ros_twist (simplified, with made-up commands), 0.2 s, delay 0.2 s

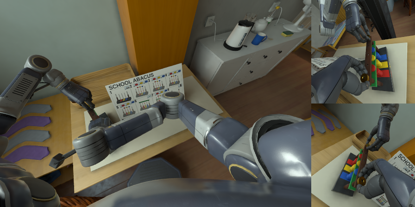R 294 181 190, 0 0 -100, 94 34 0, 19, tips 15 30 124, 24 63 125, 6 65 126, -10 41 57, -22 41 52. L 459 270 191, 0 -1 -100, 56 83 -1, 19, tips 16 -29 124, 24 -63 125, 6 -64 125, -10 -41 57, -22 -41 51. Base. Head -11 57. Camera 101 -10 689, 53 -11 -84, -20 -98 0

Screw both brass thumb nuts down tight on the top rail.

right_twist: {linear: {x: 0.001, y: 0.001, z: 0.002}, angular: {x: -0.02, y: 0.01, z: 0.89}}
right_gripper: {position: 0.024}
right_thumb: {thumb_x: 0.001, thumb_y: -0.034, thumb_z: 0.006}
right_index: {index_x: 0.003, index_y: 0.022, index_z: 0.003}
right_middle: {middle_x: 0.000, middle_y: 0.022, middle_z: 0.004}
right_ring: {ring_x: 0.000, ring_y: 0.000, ring_z: 0.000}
right_little: {little_x: 0.000, little_y: 0.000, little_z: 0.000}
left_twist: {linear: {x: 0.003, y: -0.001, z: 0.001}, angular: {x: -0.01, y: 0.01, z: 0.89}}
left_gripper: {position: 0.024}
left_thumb: {thumb_x: -0.001, thumb_y: 0.036, thumb_z: 0.006}
left_index: {index_x: -0.001, index_y: -0.019, index_z: 0.003}
left_middle: {middle_x: 0.001, middle_y: -0.023, middle_z: 0.006}
left_ring: {ring_x: 0.000, ring_y: 0.000, ring_z: 0.000}
left_little: {little_x: 0.000, little_y: 0.000, little_z: 0.000}
cmd_vel: {linear: {x: 0.000, y: 0.000}, angular: {z: 0.00}}
head: {pan: 0.00, tilt: 0.00}
